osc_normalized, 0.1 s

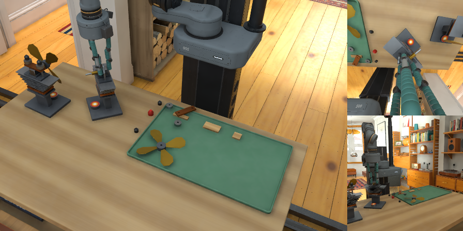R 415 -227 181, -4 4 -100, 73 -68 -6, 31. Base. Camera 1233 449 899, -67 -32 -67, -45 89 3

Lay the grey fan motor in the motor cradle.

[-0.003, 0.003, -0.004, -0.005, -0.011, 0.000, 0.61, 0.000, 0.000, 0.000]
